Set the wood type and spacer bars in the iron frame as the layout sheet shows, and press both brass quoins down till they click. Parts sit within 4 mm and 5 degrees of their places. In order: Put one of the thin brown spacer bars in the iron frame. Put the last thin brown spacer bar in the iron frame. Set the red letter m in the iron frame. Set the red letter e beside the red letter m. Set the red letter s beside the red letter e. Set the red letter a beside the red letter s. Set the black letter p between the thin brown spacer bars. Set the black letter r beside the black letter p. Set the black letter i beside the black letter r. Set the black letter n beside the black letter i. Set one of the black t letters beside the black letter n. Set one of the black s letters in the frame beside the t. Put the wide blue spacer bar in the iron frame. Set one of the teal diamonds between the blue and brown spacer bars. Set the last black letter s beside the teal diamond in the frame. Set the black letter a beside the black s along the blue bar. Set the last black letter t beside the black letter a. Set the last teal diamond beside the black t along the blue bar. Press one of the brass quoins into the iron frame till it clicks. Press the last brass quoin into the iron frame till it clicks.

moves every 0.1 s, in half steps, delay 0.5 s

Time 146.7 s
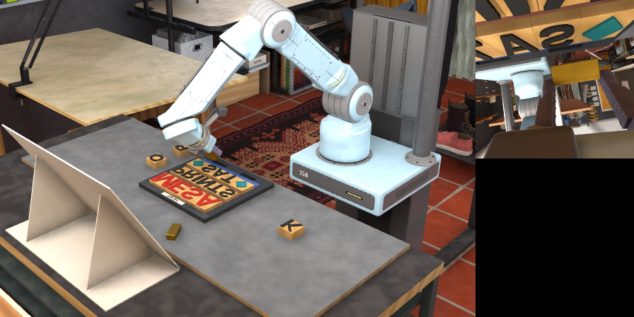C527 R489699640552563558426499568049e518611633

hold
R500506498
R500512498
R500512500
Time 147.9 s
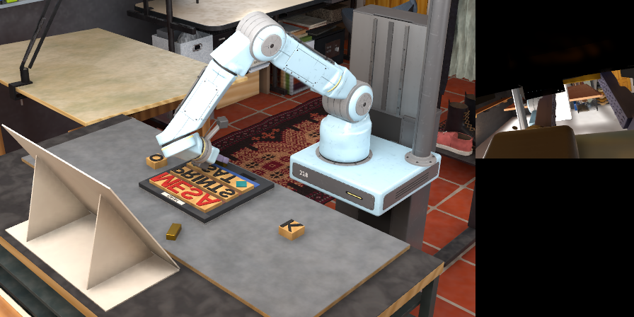C527 R491707642558557558430500571049e513617630

hold
R500506500
R500512500
R500514500
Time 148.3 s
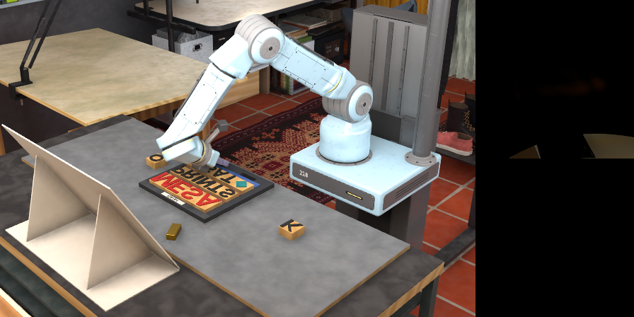C527 R491709642558557558430500571049e513619630

R500516500
hold
hold
R500510500
R500506500
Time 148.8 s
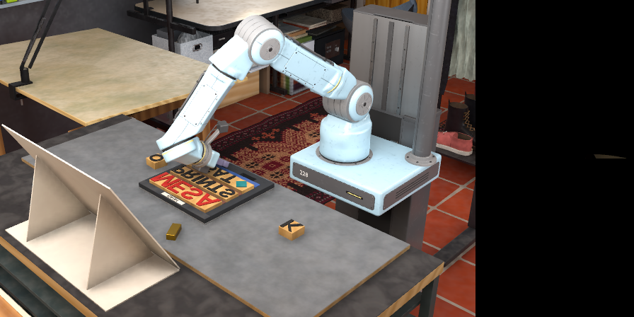C527 R491709642559557558430499571049e512619630

R500502500
R500498500
R500498500500500502500
hold
hold
